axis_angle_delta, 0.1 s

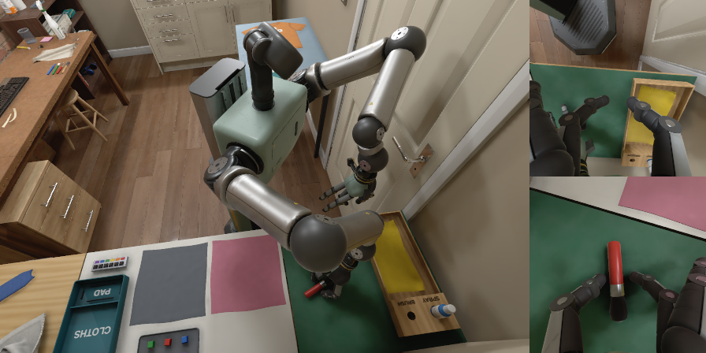R 417 -285 18, -23 -42 -88, -87 49 0, 34, tips 0 -26 145, 23 102 130, 0 25 147, -23 103 129. L 401 -13 152, 0 0 -100, 79 62 0, 24, tips 0 22 145, 23 -102 129, 0 -20 146, -23 -102 129. Base. Camera 401 -512 917, -34 47 -81, 85 52 -6

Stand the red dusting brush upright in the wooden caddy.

right position: 0.0 0.0 -0.1; gripper: 3.2; thumb: 0.0 0.1 0.0; index: 0.0 0.0 0.0; middle: 0.0 -0.2 0.0; ring: 0.0 0.0 0.0
left position: 0.0 0.0 0.0; gripper: 2.4; thumb: 0.0 0.0 0.0; index: 0.0 0.0 0.0; middle: 0.0 0.0 0.0; ring: 0.0 0.0 0.0
